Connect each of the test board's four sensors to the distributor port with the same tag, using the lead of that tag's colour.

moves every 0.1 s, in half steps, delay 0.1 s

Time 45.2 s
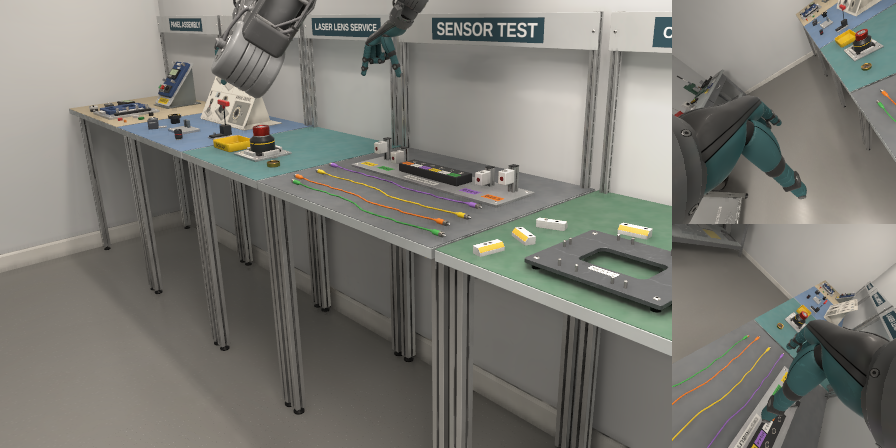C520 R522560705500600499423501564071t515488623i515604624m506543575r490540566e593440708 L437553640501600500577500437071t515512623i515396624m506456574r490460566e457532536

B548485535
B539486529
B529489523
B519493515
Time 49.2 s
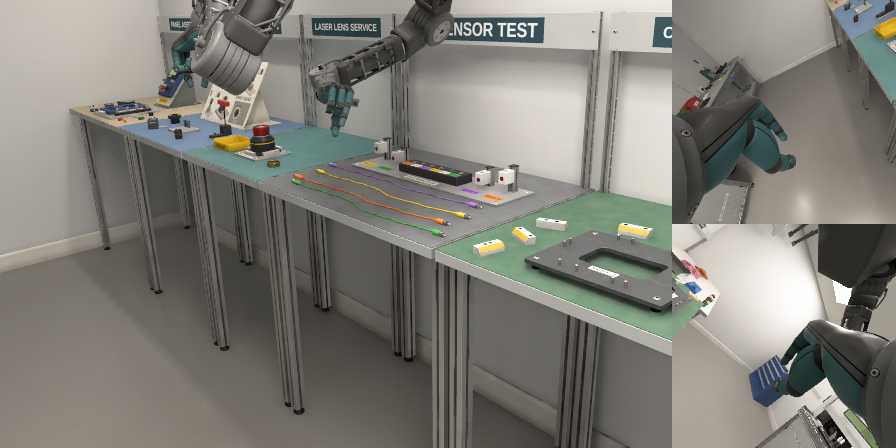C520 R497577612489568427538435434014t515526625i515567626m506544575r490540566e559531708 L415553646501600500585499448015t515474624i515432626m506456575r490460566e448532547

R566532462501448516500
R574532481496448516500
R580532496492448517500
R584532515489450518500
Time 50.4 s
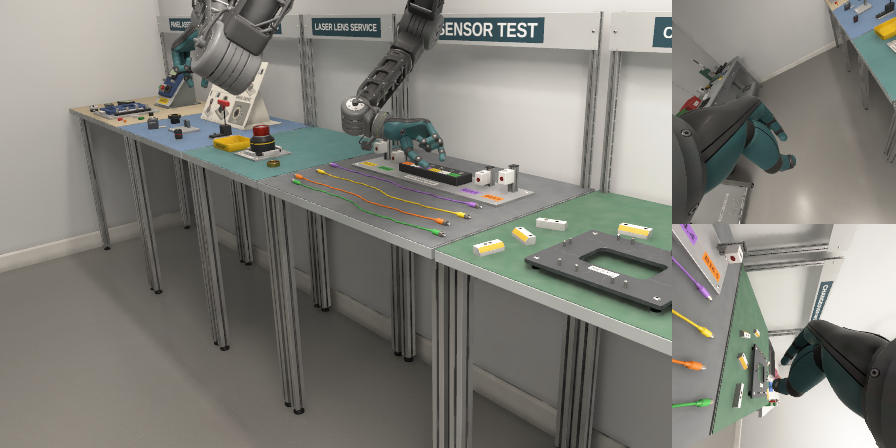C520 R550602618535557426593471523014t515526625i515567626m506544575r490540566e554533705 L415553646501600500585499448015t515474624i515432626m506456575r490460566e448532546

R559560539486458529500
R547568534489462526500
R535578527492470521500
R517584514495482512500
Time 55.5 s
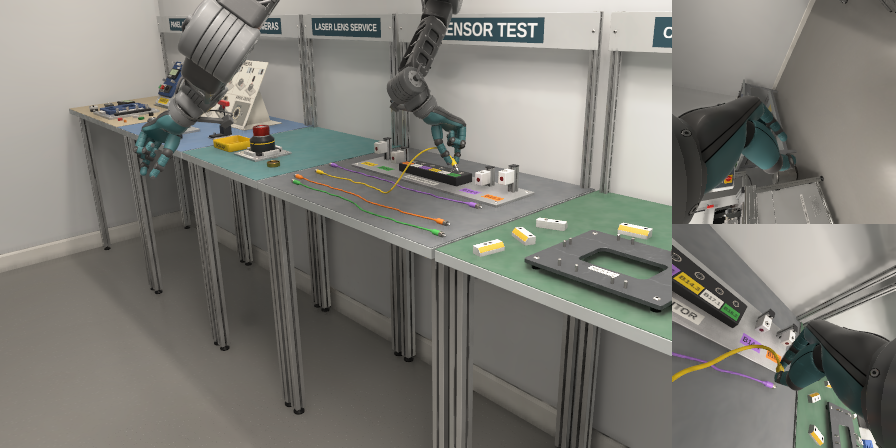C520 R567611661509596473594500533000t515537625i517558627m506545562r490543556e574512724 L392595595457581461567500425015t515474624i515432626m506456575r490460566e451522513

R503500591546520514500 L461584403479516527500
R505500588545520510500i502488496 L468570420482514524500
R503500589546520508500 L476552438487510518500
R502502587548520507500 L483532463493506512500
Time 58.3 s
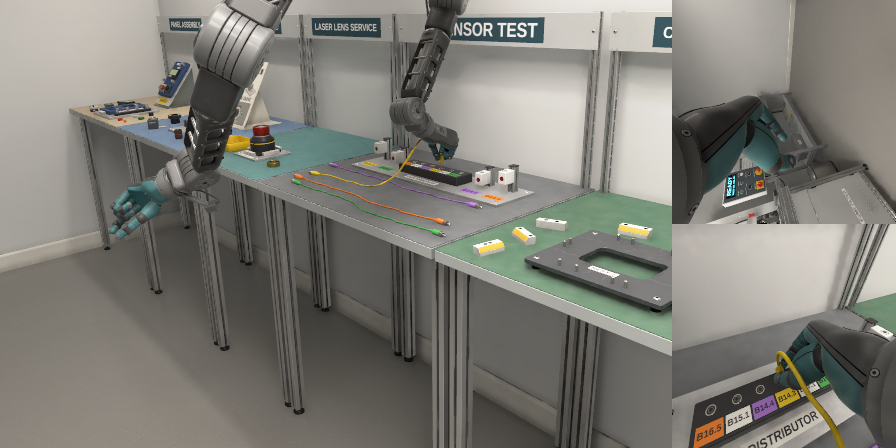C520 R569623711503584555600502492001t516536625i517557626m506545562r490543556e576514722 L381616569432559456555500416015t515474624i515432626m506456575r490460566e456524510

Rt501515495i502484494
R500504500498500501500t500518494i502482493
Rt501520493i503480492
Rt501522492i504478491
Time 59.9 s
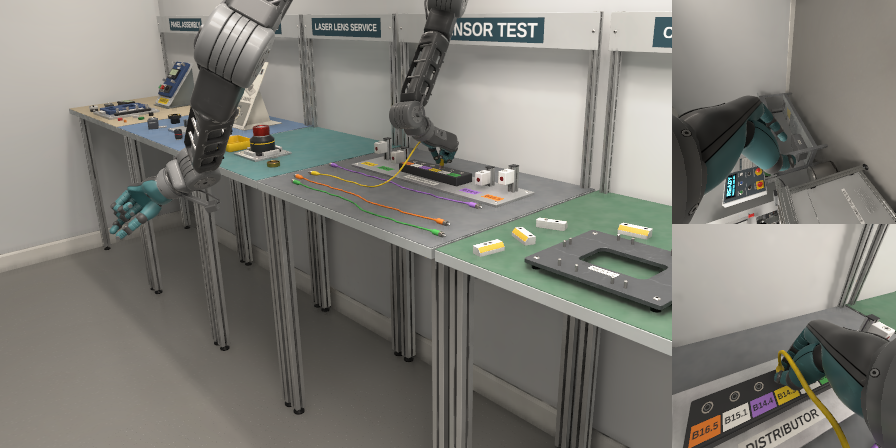C520 R569625711503584555600501492000t515537624i516557626m506545562r490543556e575515721 L381616569432559456555500416015t515474624i515432626m506456575r490460566e457524511

hold
R498504499
R498500501
R498498501
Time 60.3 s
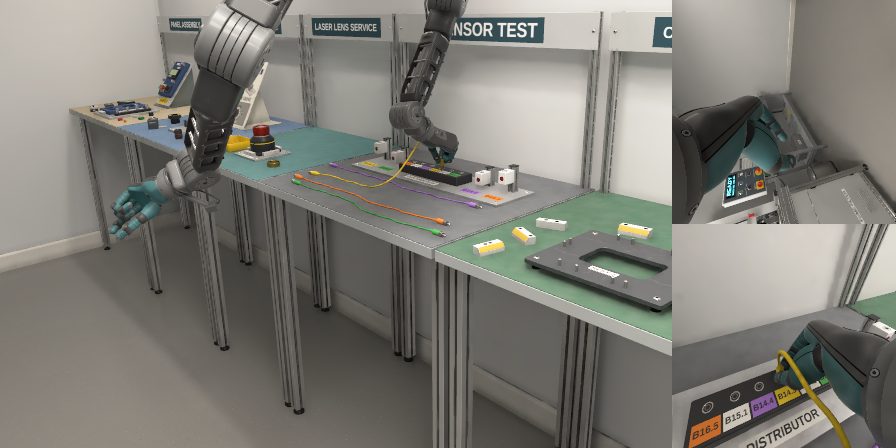C520 R569625711503584555600502492000t515537624i516557626m506545562r490543556e575515721 L381616569432559456555500416015t515474624i515432626m506456575r490460566e457524511

R498496501
R498496501t504530486i507468484
Rt504531485i507467483
R500496500t504533484i507465481
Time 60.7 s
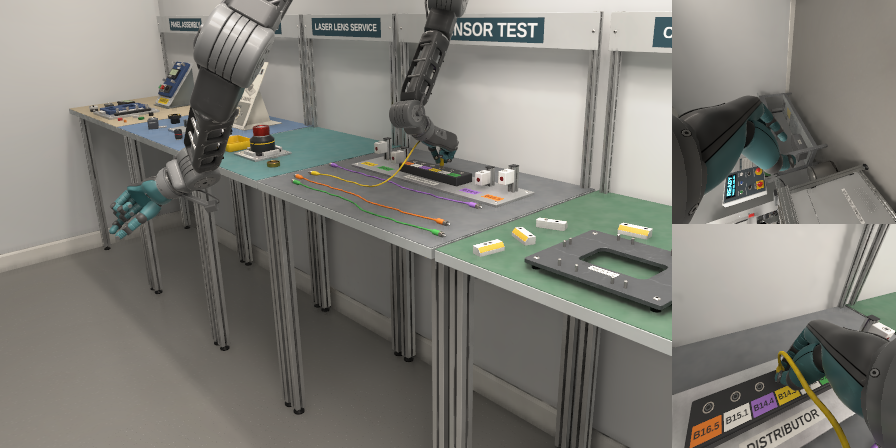C520 R569625711503584554600502492000t514537624i516557626m506545562r490543556e575515722 L381616569432559456555500416015t515474624i515432626m506456575r490460566e456524510

hold
R500498500t505532485i507466482
R499502498t504523490i504475488m500500502r500499502
R499504498t503504497i501495496m500499507r500498506
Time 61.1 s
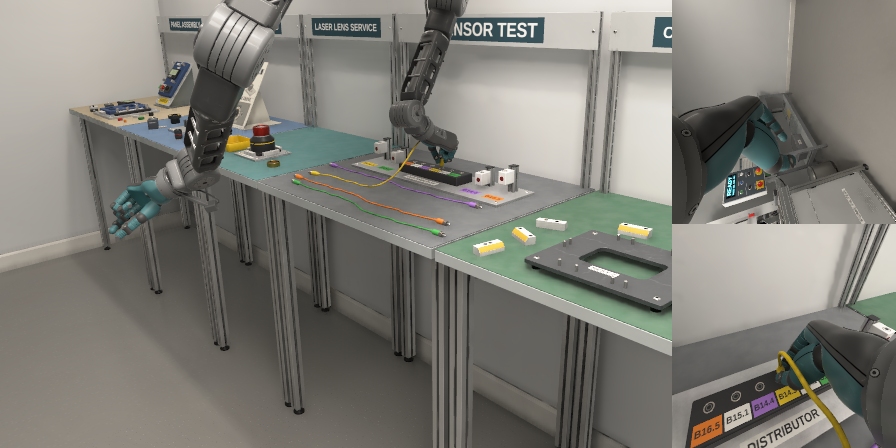C520 R569625711503584554600502492000t513537624i516557626m506545562r490543556e575514722 L381616569432559456555500416015t515474624i515432626m506456575r490460566e456524510

Rt501490500i498509499m500499507r500497507
R500498500t501489500i498511499m500499508r500498507
R500490500t500488501i498511500r500500505
R500484500t500495500i499505500m500499503
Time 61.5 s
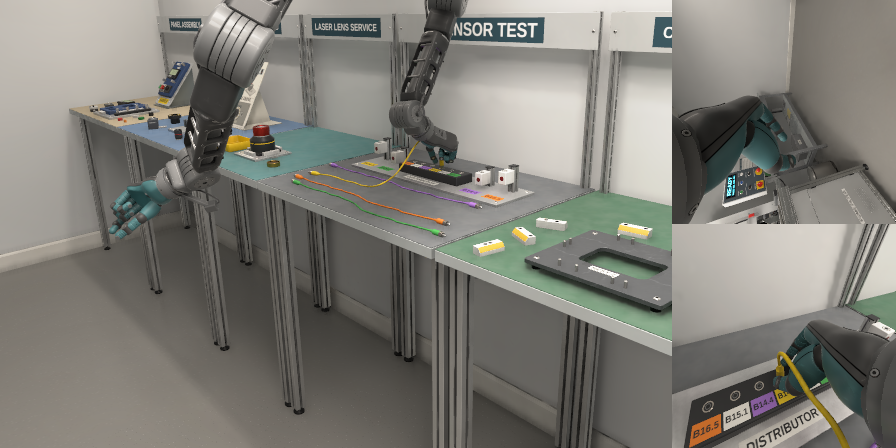C520 R569625711503584554600502492012t515528624i515566625m506544572r490539564e575515722 L381616569432559456555500416015t515474624i515432626m506456575r490460566e456524510

R499474488t500499500i500500501m500500502
R497464468494496502500t500501500
R492456438477490500500i500499500
R488454414463482500500
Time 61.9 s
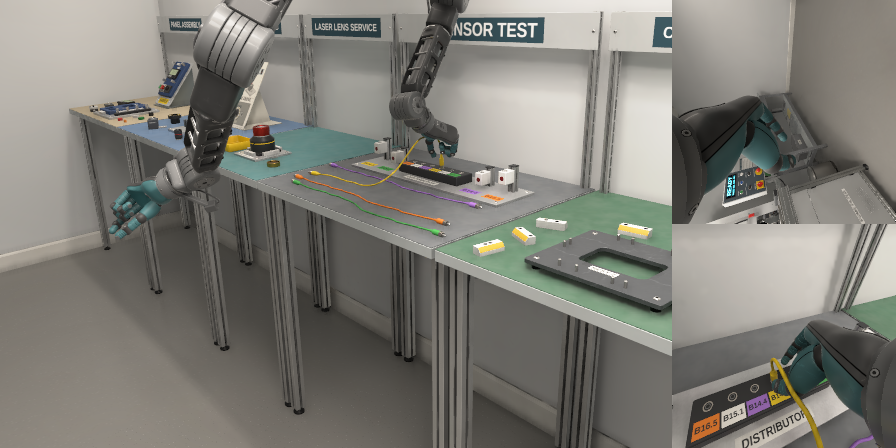C520 R568618706501586551600502494016t515525624i515568626m507543574r490540566e577512723 L381616569432559456555500416015t515474624i515432626m506456575r490460566e456524510

R479464400456478498500
R478478394453478497500
R475490393453480497500
R475496393455480494500e471524492
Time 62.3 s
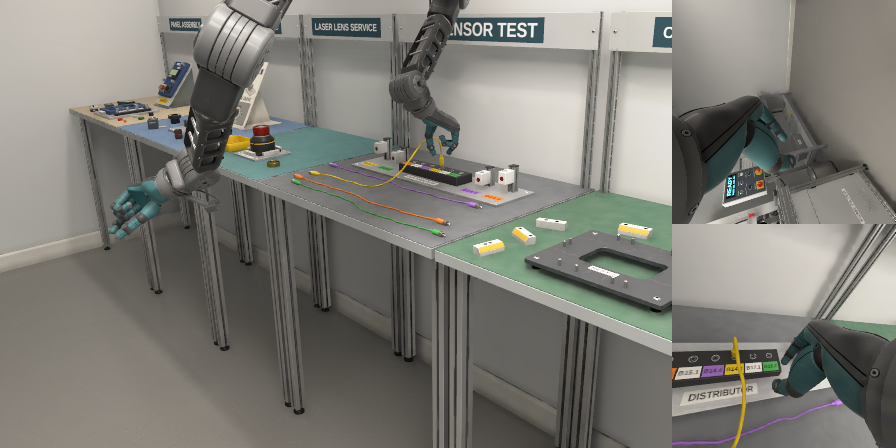C520 R564612683497598521600501509016t515525624i515568625m507544574r490540566e578510724 L381616569432559456555500416015t515474624i515432626m506456575r490460566e456524510

R473498391454478492500 Le494496500
R470500390454478491500
R472502387455480488500
R471504386454480486500
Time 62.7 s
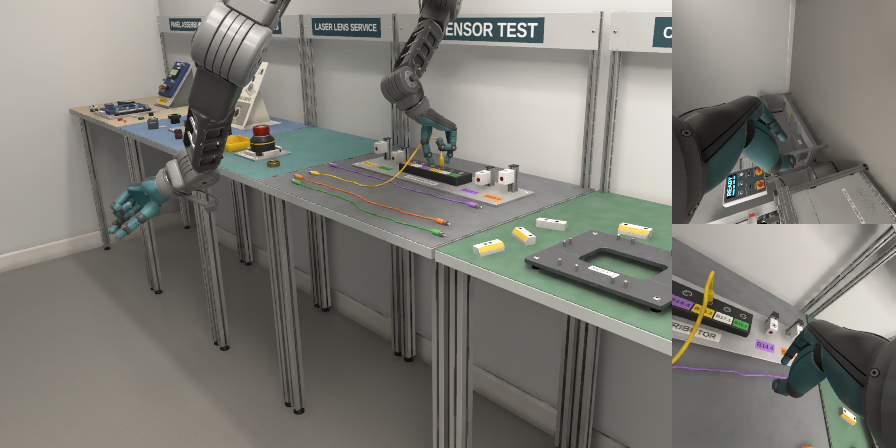C520 R558612659502599487597501524016t515525624i515568625m507544574r490540566e571516721 L381616569432559456555500416015t515474624i515432626m506456575r490460566e456524510

R470502382456478486500
R469504380456478484500
R471506377457480481500
R469512380457480479500
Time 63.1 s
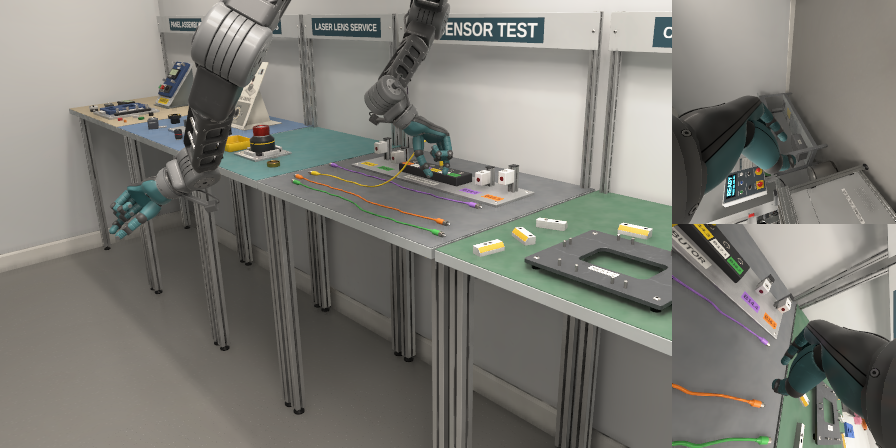C520 R552612633517589458592501538016t515525624i515568625m507544574r490540566e560527712 L381616569432559456555500416015t515474624i515432626m506456575r490460566e456524511

R471524386458480479500
R474536395460480478500
R480550416465482479500
R483562442472484481500
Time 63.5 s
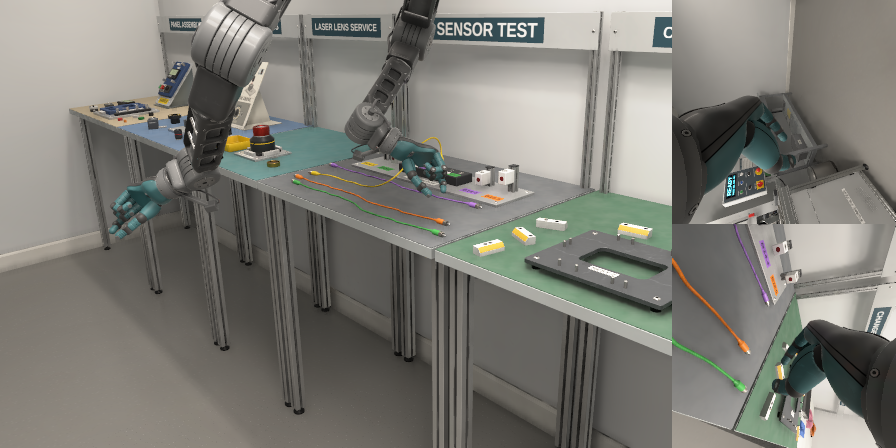C520 R547617608537569438586500552016t515525624i515568625m507544574r490540566e547538693 L381616569432559456555500416015t515474624i515432626m506456575r490460566e456524511

R492566471482490489500
R497562490
R503546503
R501528504
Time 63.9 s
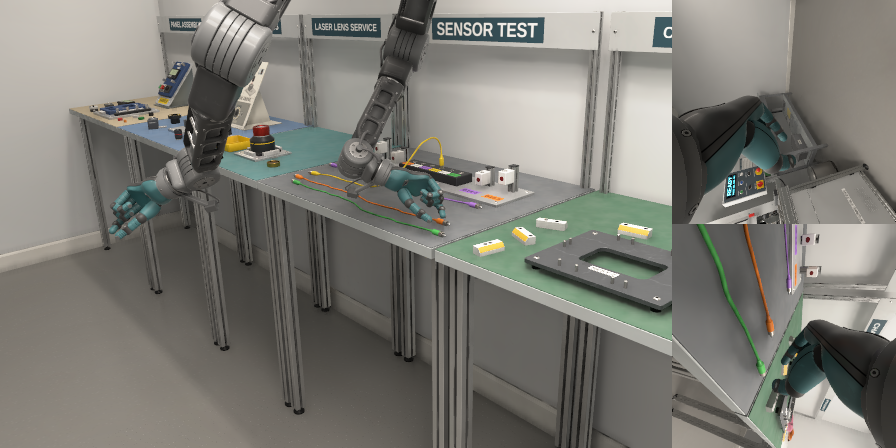C520 R546630602546558433583500556016t515525624i515568625m507544574r490540566e541543676 L381616569432559456555500416015t515474624i515432626m506456575r490460566e456524511

hold
hold
hold
R499508502
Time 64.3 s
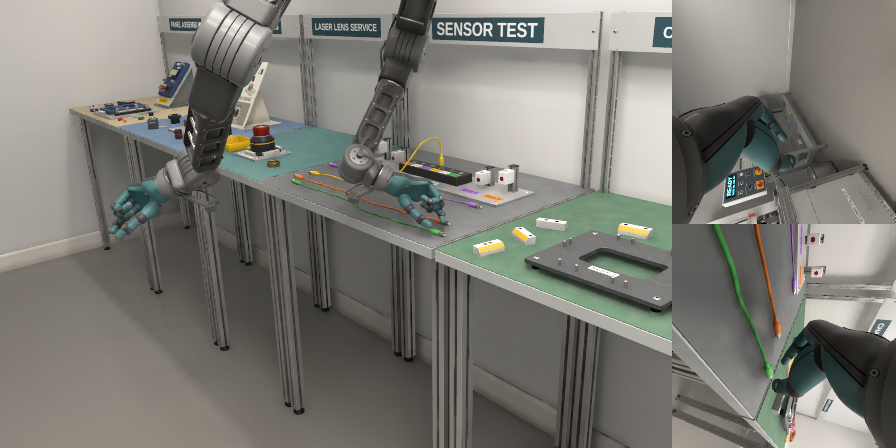C520 R546632602546559433583500556016t515525624i515568625m507544574r490540566e540543674 L381616569432559456555500416015t515474624i515432626m506456575r490460566e456524511

R499516502500498500500
R500520500
R500522500
R501520502
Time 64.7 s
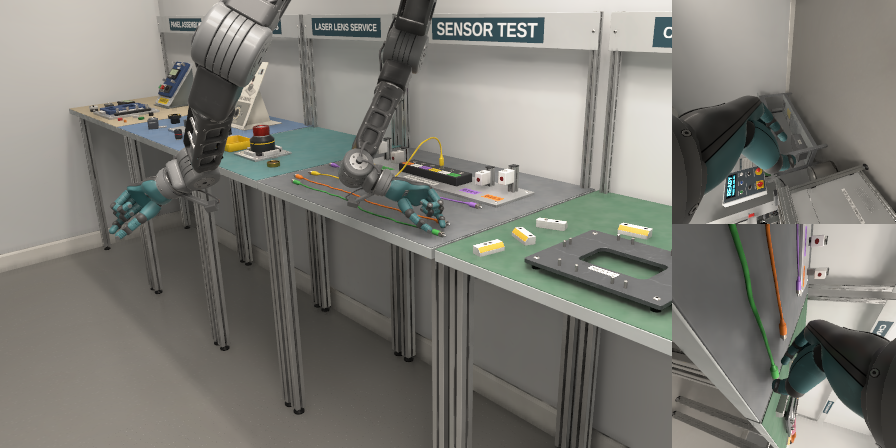C520 R546635603546559434582500557016t515525624i515568625m507544574r490540566e540544672 L381616569432559456555500416015t515474624i515432626m506456575r490460566e456524511

R498514501
hold
R500504500
hold
Rt502500500i501499500
Rt501504500i501494500
R500506500
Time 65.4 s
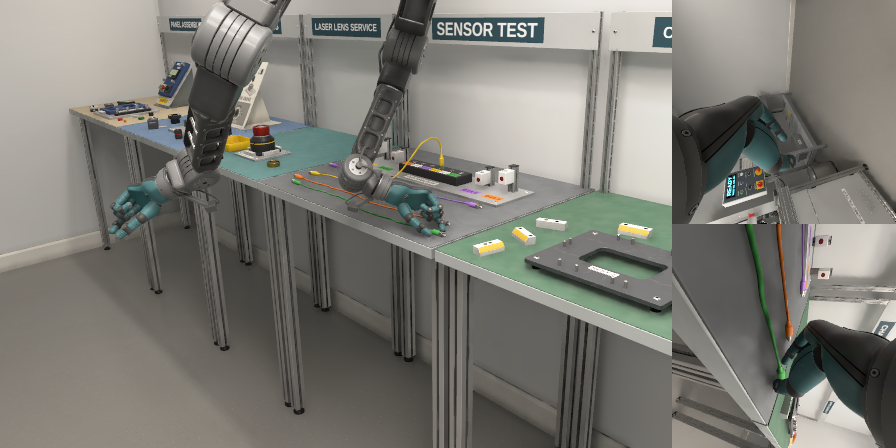C520 R546638603546559434582500557015t514526624i514569625m507544574r490540566e539544669 L381616569432559456555500416015t515474624i515432626m506456575r490460566e456524511

Rt501504500i501494500
Rt501504500i501492499
R499504498t501504500i501492499
Rt501504500i501491499
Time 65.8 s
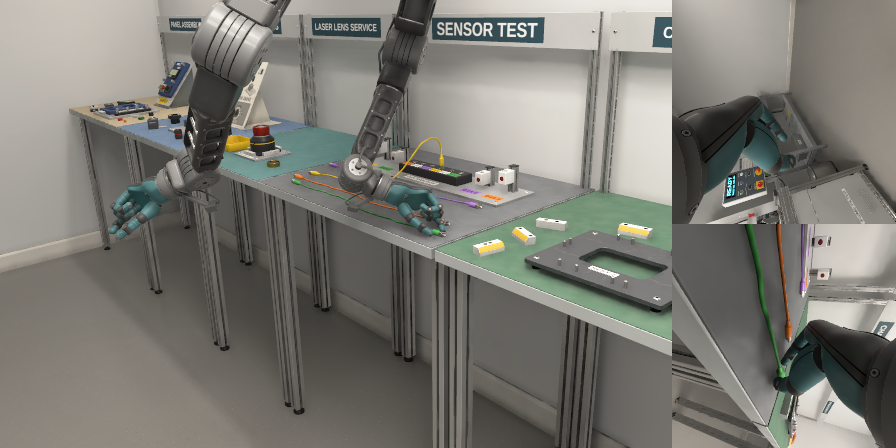C520 R546637603547558434582499557011t514529624i514567626m507544574r490540566e539544669 L381616569432559456555500416015t515474624i515432626m506456575r490460566e456524511

Rt501504500i501491499
Rt501505500i501490499
Rt501505500i502489499
Rt501505500i502488499
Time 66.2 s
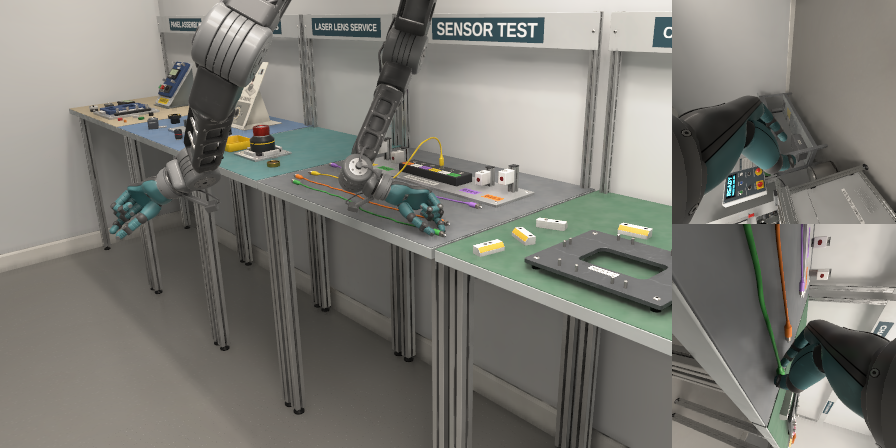C520 R546637603547559434582499557006t514534625i515565627m507544574r490540566e539544669 L381616569432559456555500416015t515474624i515432626m506456575r490460566e456524511

R499506496t501505500i502487498
Rt500505500i502487498
hold
Rt501508497i503481495m500500499r500500499
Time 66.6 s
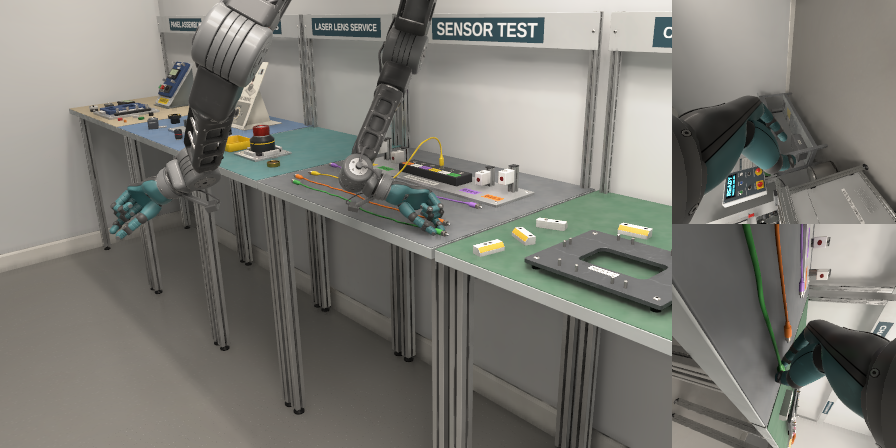C520 R546637603547559434582499557000t514538625i515563628m506544574r490540566e539544669 L381616569432559456555500416015t515474624i515432626m506456575r490460566e456524511

Rt503517493i505473491m500500497r500500497
Rt503523489i506467486
Rt503521490m500500497r500500497
R496502495t503521491i506467487m500500497r500500497
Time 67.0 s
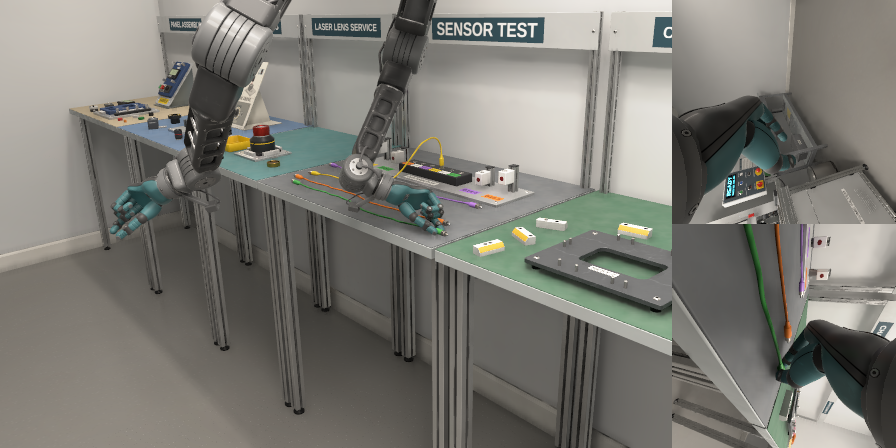C520 R547637603547558434582499557000t515540624i515561628m507544572r490540564e539544669 L381616569432559456555500416015t515474624i515432626m506456575r490460566e456524511

R494480493m500500497r500500497
R496454495501502502500m500500497r500500497
R501426504506504505500t502520492i504472489m500500497r500501497
R508414514511506509500t503523491i505471488m500500497
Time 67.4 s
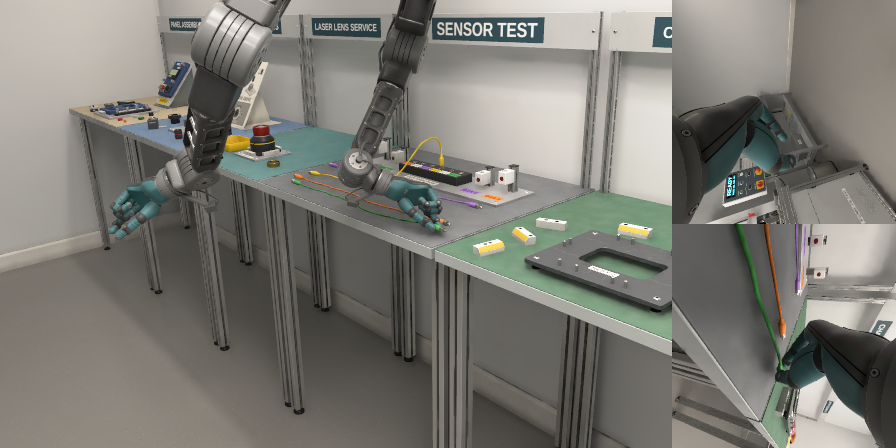C520 R546633602546559434582500557000t515538624i516559627m507544568r490540560e540544673 L381616569432559456555500416015t515474624i515432626m506456575r490460566e456524510

R516416533520510513500t503524490i504470487m500500497r500501498
R524426553530516516500m500500497r500501498
R533444578537520520500m500501498e555464597
R539460593540520522500e563460590
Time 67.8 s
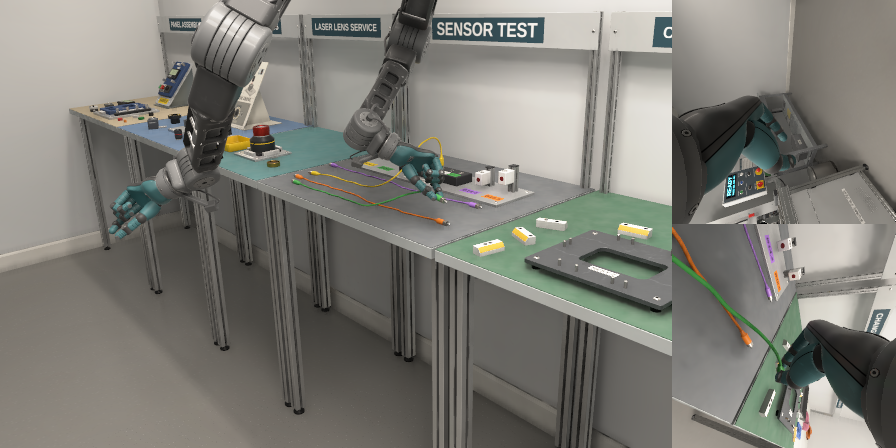C520 R548616609535572441586500551000t514538625i516558627m507544564r490542557e545539692 L381616569432559456555500416015t515474624i515432626m506456575r490460566e456524510

R543476600542522521500
R542488602543522521500
R545496606545522518500t504521492i503474490r500501499
R544498608546520516500t504519493i503477491
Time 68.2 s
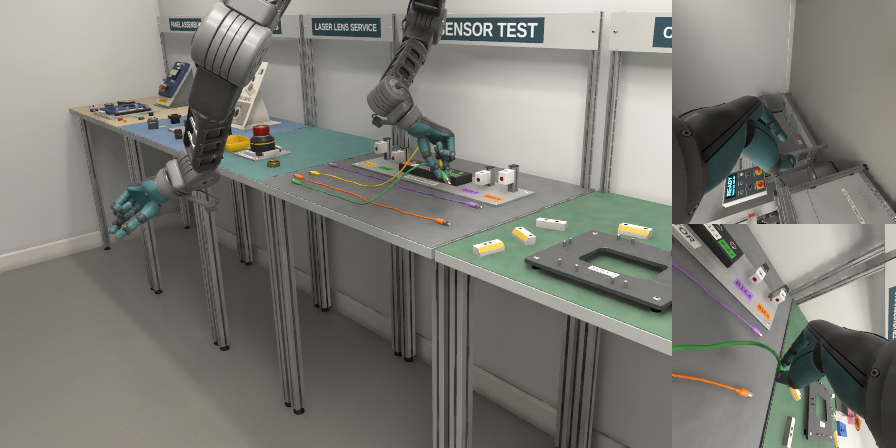C520 R556611631514591462593501536000t514538625i517558627m507545563r490542556e559529710 L381616569432559456555500416015t515474624i515432626m506456575r490460566e456524510

R544500610548520513500t504517494i502479492m500501499
R544500608547522511500t504516494i500481493
R543500606546522509500t504514496i499483495
R543500606548520509500
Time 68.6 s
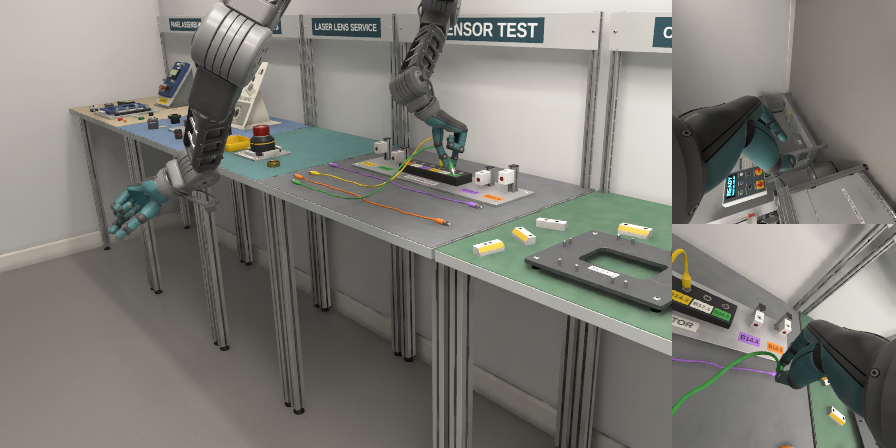C520 R565611655501600494598500521000t514538625i518558627m507546562r490543555e571520719 L381616569432559456555500416015t515474624i515432626m506456575r490460566e456524510

R540502603550520506500i503484495
R539504599549522505500t503515495
R534510594549522503500
R531516587548520501500
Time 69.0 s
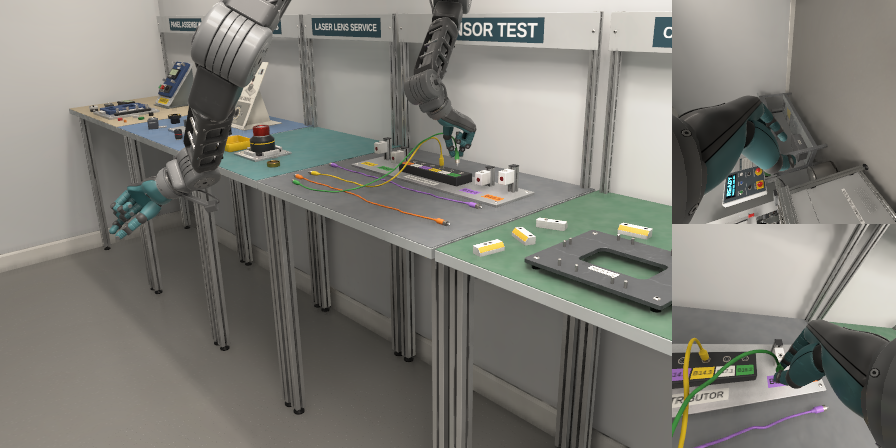C520 R574611678498596529600500506000t516537625i516558627m507546562r490543555e579513722 L381616569432559456555500416015t515474624i515432626m506456575r490460566e456524510

R524520562542518500500
R514524540534514501500t501516494i501483494
R506526519520508498500t501515495i501484495
R502524506
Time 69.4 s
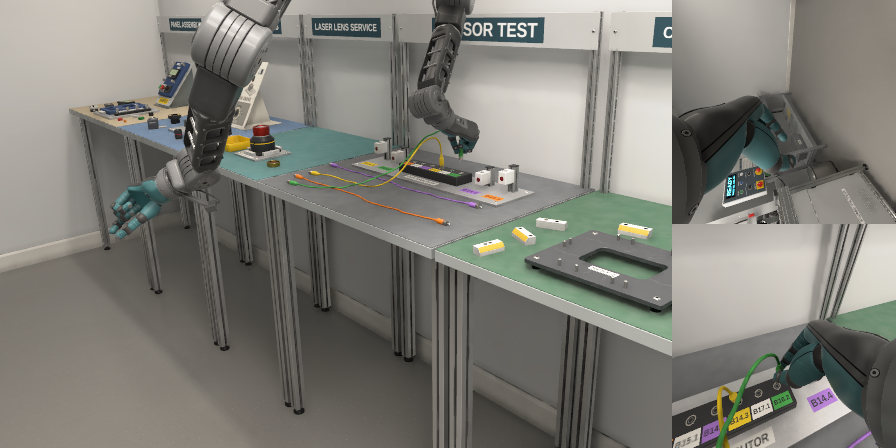C520 R579615694503582557600501493000t517537625i516559627m507546562r490543555e580515721 L381616569432559456555500416015t515474624i515432626m506456575r490460566e456524510

R500516500
R500508500
hold
hold
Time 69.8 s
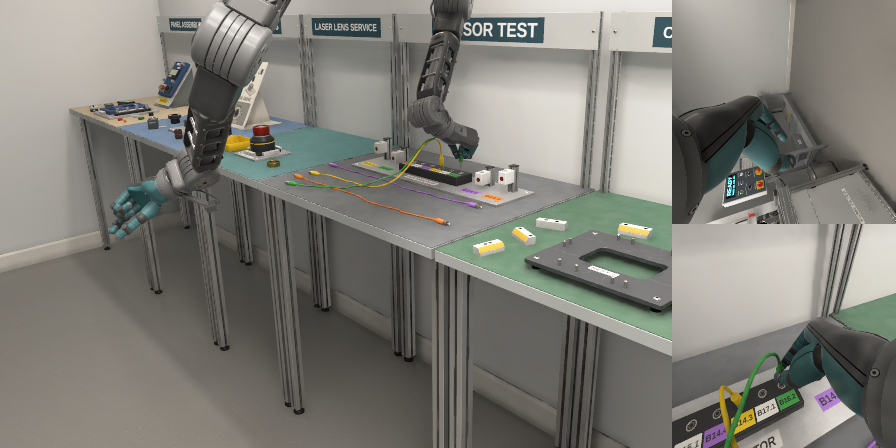C520 R579618695505580559600500492000t516537625i515559627m507546562r490543555e578518719 L381616569432559456555500416015t515474624i515432626m506456575r490460566e456524510

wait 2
R500502500
R501504502498500499500
R501508504493500498500
R500510506493500498500
